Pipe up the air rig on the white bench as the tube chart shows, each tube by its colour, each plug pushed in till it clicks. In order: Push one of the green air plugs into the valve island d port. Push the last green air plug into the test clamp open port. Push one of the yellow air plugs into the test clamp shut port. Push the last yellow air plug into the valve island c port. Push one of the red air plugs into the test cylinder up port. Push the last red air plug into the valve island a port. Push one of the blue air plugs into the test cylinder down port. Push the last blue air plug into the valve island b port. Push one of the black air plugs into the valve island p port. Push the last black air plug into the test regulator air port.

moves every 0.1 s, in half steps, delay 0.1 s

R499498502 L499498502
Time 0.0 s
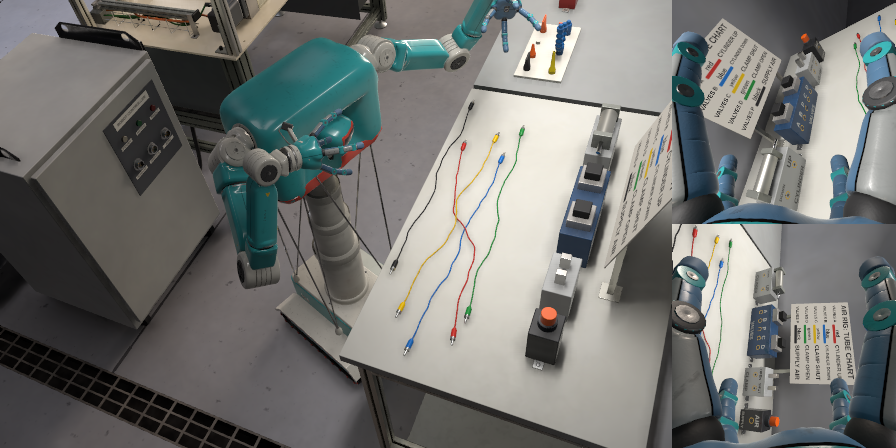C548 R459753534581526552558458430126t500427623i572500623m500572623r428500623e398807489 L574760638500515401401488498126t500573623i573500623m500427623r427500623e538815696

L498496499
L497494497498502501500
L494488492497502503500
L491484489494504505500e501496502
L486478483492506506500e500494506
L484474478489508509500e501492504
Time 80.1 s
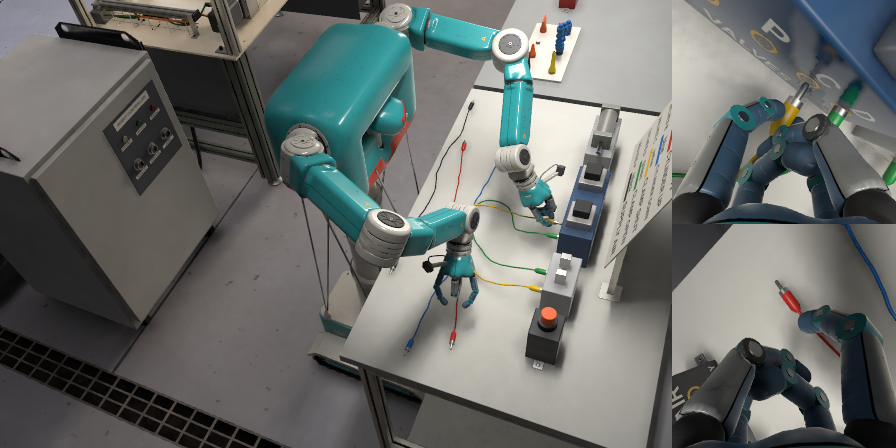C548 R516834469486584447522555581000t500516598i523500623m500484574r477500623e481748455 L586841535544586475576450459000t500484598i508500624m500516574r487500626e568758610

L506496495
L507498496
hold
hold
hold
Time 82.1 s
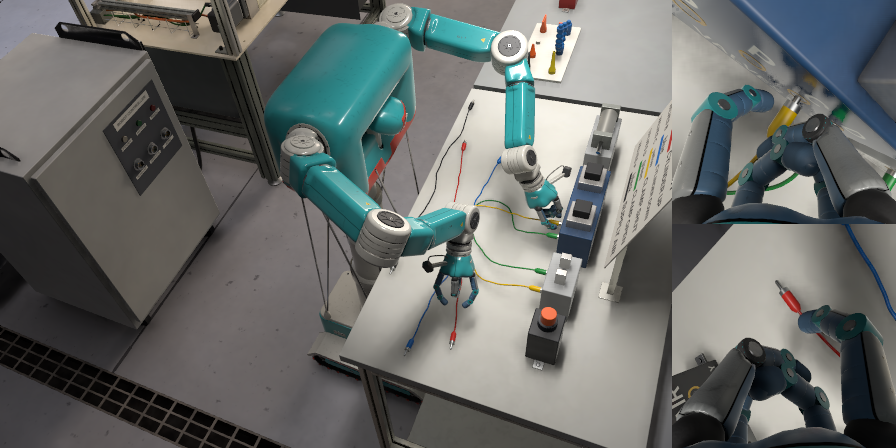C548 R516834469486584447522555581000t500516598i523500623m500484574r477500623e481748455 L589842533544586475576449459000t500484598i520500623m500516574r480500624e568759610

hold
hold
L486500504501496498500
L474502509499492496500
L470502510498490493500
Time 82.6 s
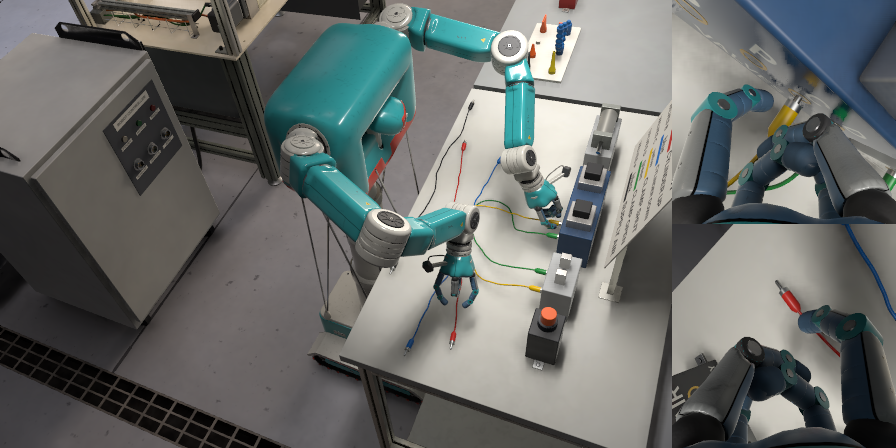C548 R516834469486584447522555581000t500516598i523500623m500484574r477500623e481748455 L587842534545586476576449461000t500484597i520500623m500515574r481500623e568760609

L474502509496492493500
L484500505
L493498504500498500500
L498496501
hold
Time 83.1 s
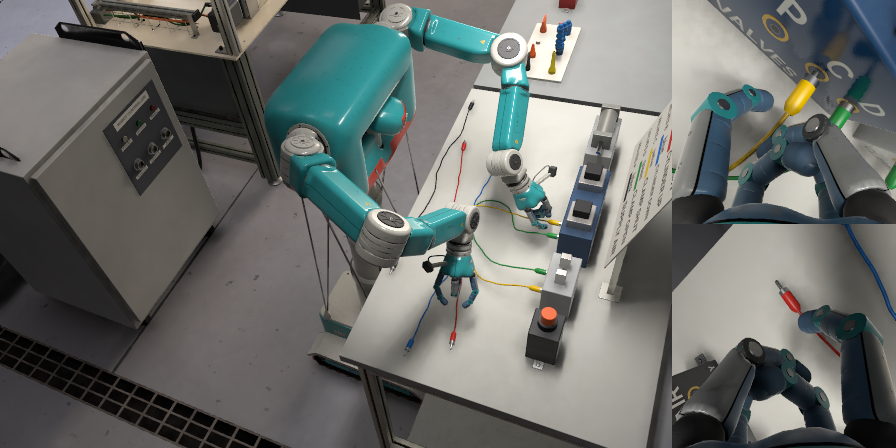C548 R516834469486584447522555581000t500516598i523500623m500484574r477500623e481748455 L583843535549584477576446465000t500484598i520500623m500516574r481500623e567760609

Li492500500r508500500
hold
Li491500500r509500500
Li489500498r511500497
Li490500498
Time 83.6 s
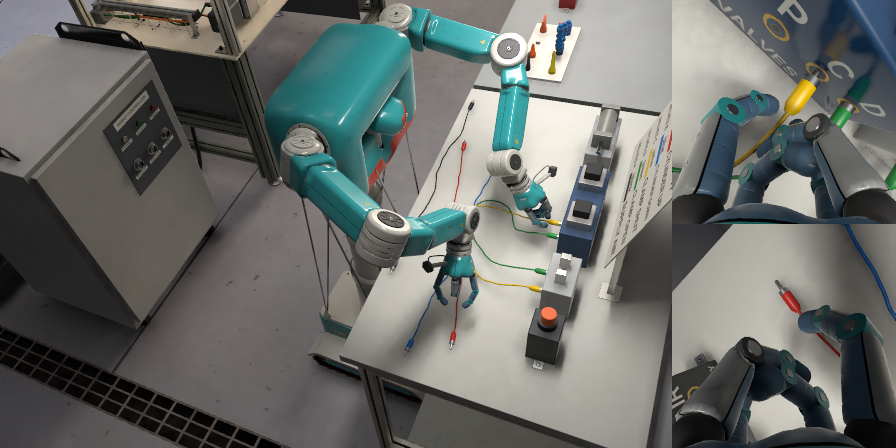C548 R516834469486584447522555581000t500516598i523500623m500484574r477500623e481748455 L583843535549584477576446465000t500484597i512500624m500515574r488500624e567760609

Li493500498r507500498
Li496500498
Li494500497
Lr507500497
Li495500497r507500496
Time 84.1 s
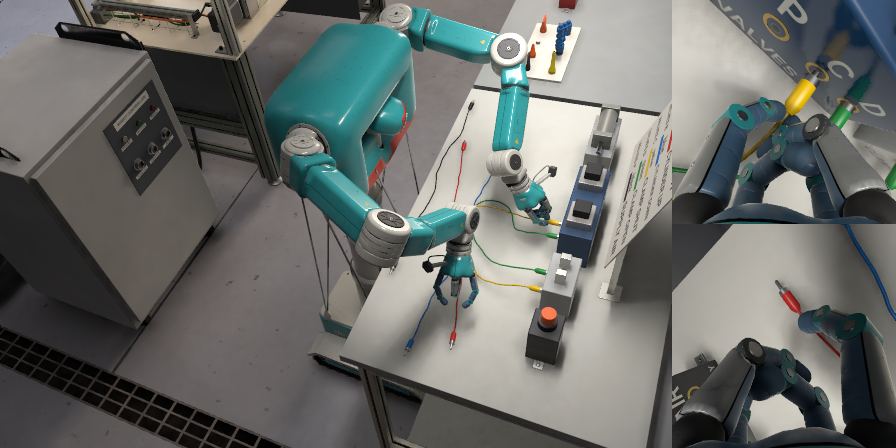C548 R516834469486584447522555581000t500516598i523500623m500484574r477500623e481748455 L583843535549584477576446465000t500484598i507500623m500516574r493500623e567760609

Li496500498r510500494
Lr512500492
Lr513500492
Li494500497r514500491
L504496499i490500495r515500490
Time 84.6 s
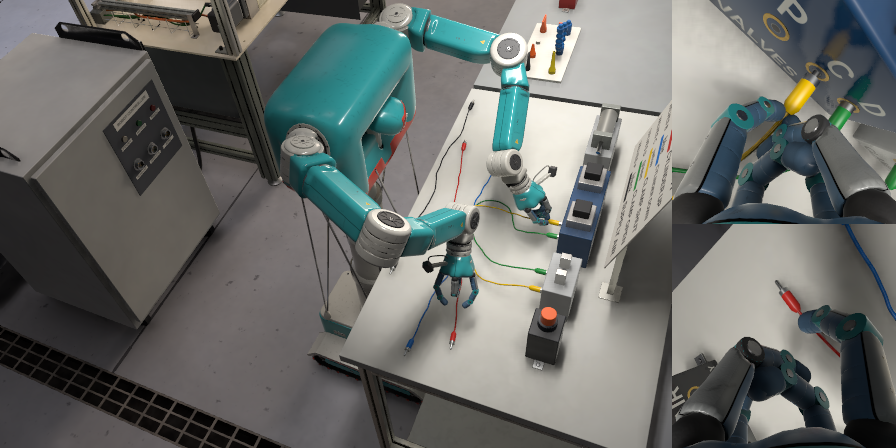C548 R516834469486584447522555581000t500516598i523500623m500484574r477500623e481748455 L583843535549584477576446465000t500484597i508500623m500515574r494500622e567760609

L509496497i488500493r515500489
L514496494i486500491r515500489
L521496492i484500490r516500489
L526496491
L530496490r515500490
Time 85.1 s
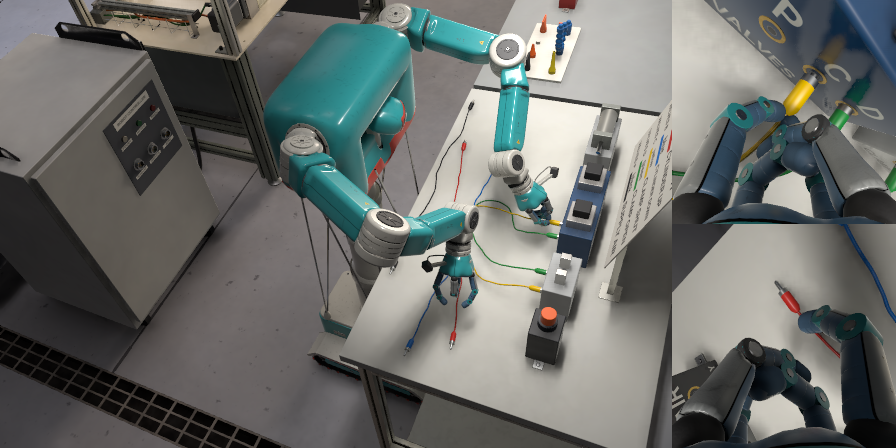C548 R516833469486584447522555581000t500516598i523500623m500484574r477500623e481748455 L585843534548584477577446465000t500484598i508500622m500515574r495500621e567761608

L530496490
L533494489i485500491
L535494490
hold
L529494494t500493487i493500498r501500500
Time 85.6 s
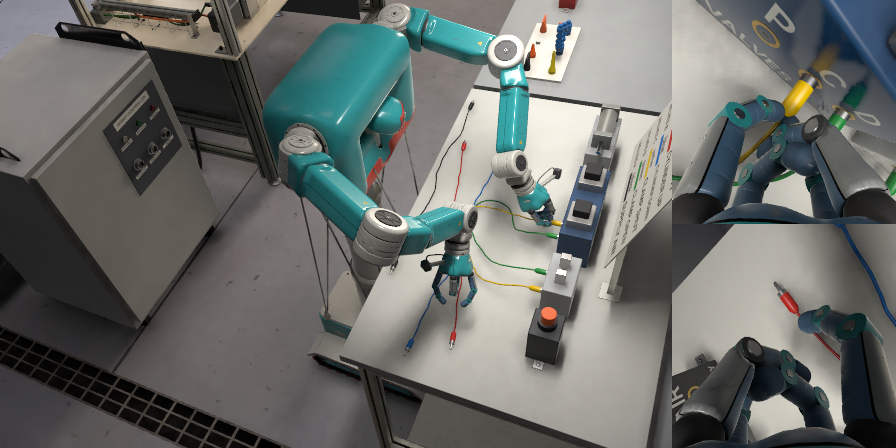C548 R515833470486584447522555581000t500516598i523500623m500484574r477500623e481748455 L585843534547585477577448464000t500484597i509500622m500515574r496500621e566761607

L524494497i490500498
L515494498i492500499r503500500
L508494500t500492488i492500499r505500500
L504496501i489500496r508500498
L501498502i486500493r510500496
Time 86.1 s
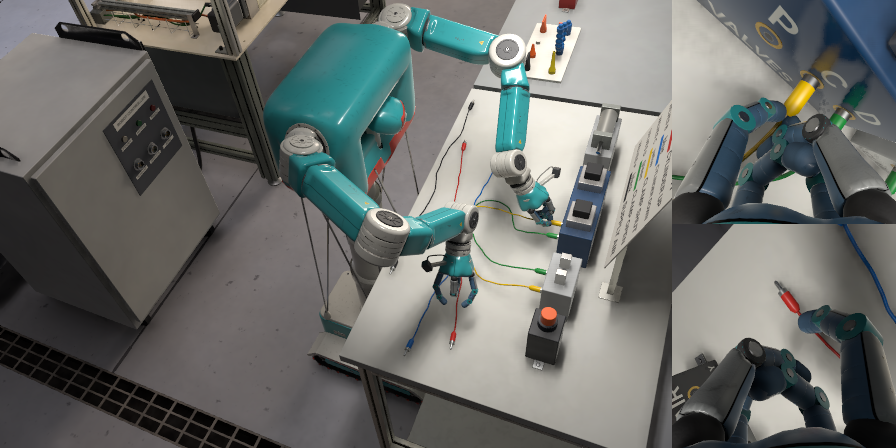C548 R516833469486584447522555581000t500516598i523500623m500484574r477500623e481748455 L585843534549584477577446465000t500484597i507500624m500515574r494500623e567761608

L501498502
L502498501i498500497r503500496
Li499500498r502500497
Li500500498
Li498500497r506500495
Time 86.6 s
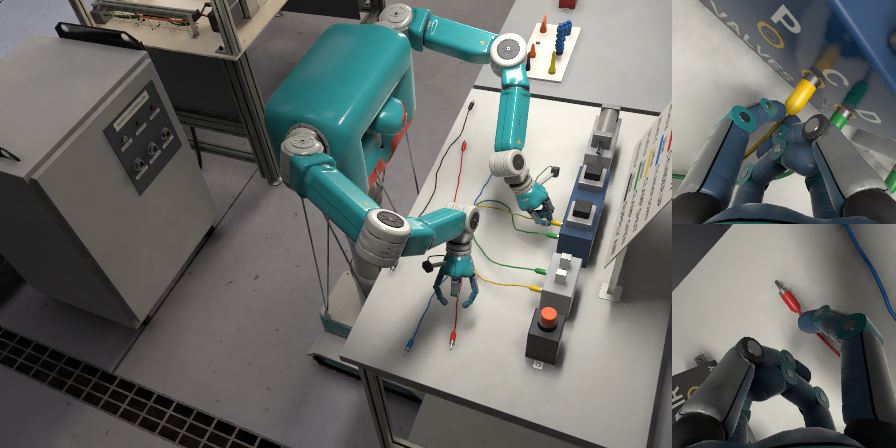C548 R516834469486584447522555581000t500516598i523500623m500484574r477500623e481748455 L585843535549584477576446465000t500484597i507500623m500515574r493500622e567761609

Li508500500r492500500
Li508500500r492500500
Li508500500r492500500
Li509500500r492500499
Li509500501r489500502
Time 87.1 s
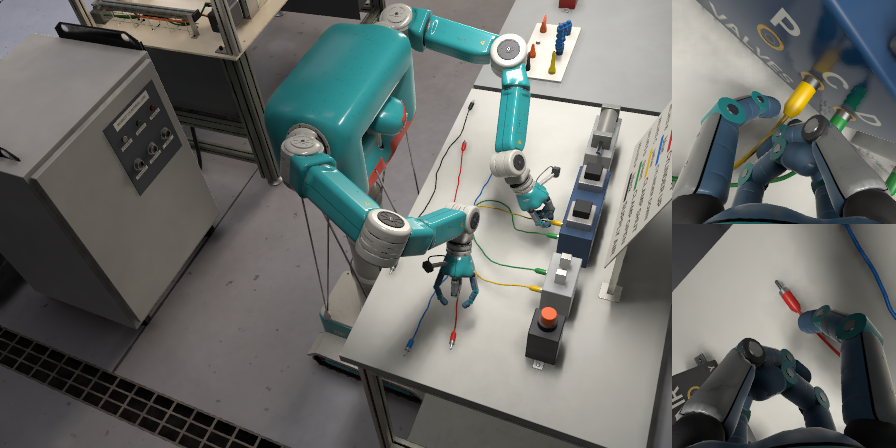C548 R516834469486584447522555581000t500516598i523500623m500484574r477500623e481748455 L585843535549584477576446465000t500484598i515500622m500515574r487500621e567761609

hold
hold
hold
Lr499500500
Li501500500
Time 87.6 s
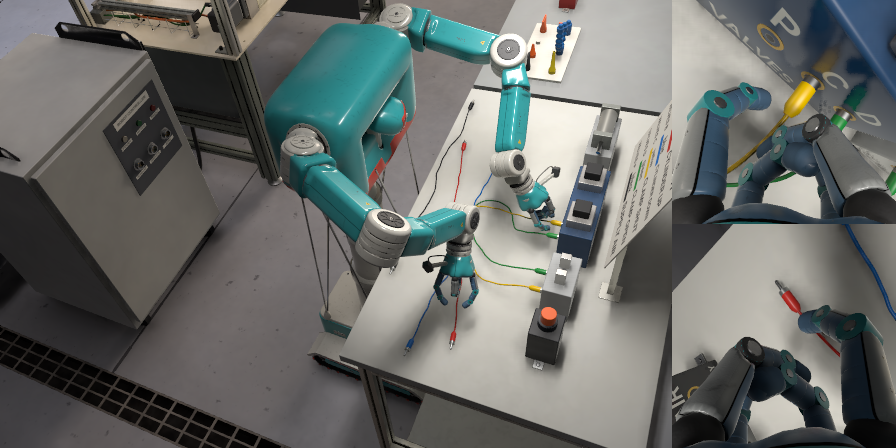C548 R516834469486584447522555581000t500516598i523500623m500484574r477500623e481748455 L585843534549584477576446465000t500484598i522500623m500516574r477500623e567761609

hold
hold
R494496500 L498482501
R490498499500502500500 L494470505501498498500
R486500498500504500500 L484460518501490498500e506470506
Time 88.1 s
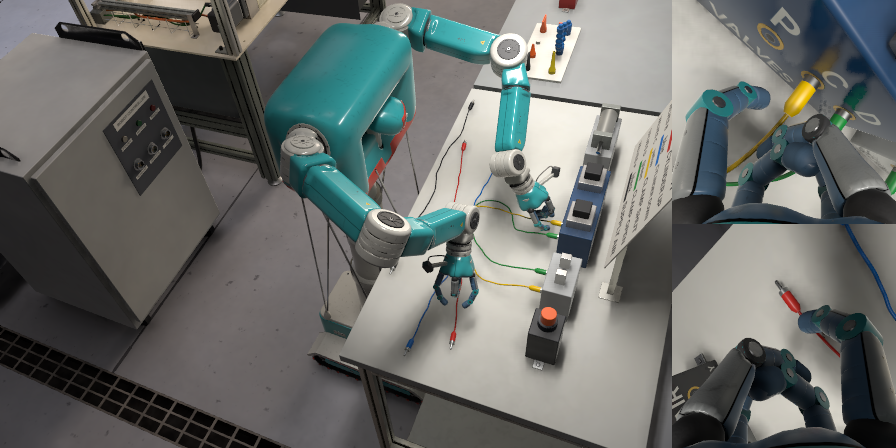C548 R515834469486584447522555581000t500516598i523500623m500484574r477500623e480748455 L585841535549584477576446465000t500484597i523500623m500515574r477500623e568759609

R482502497500504500500 L471462535500480500500e508470509
R478498495500504500500e491496495 L463472547500472500500e506480508
R475496494500506500500 L461484553500466500500
R469494493500508500500 L463490553500464500500
R463494491500508500500 L465492554500464500500
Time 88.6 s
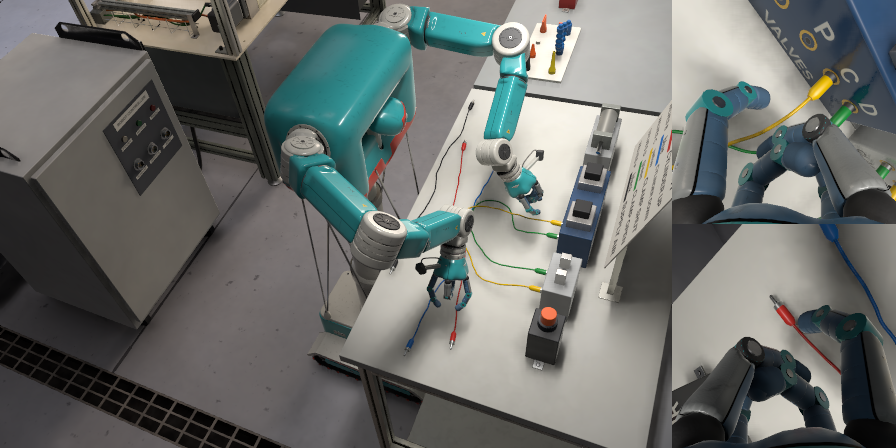C548 R510834468483584448526554580000t500516598i523500623m500484574r477500623e477748453 L577834546554584489582445484000t500484598i523500623m500516574r477500623e569755611

R459494490500510500500 L469492553500464500500
R457494491500510500500 L471492554500462500500
R455494490500510500500 L469492553500462500500
R453496490500510500500 L465494554500464500500
R453498490500512500500 L465496554500464500500
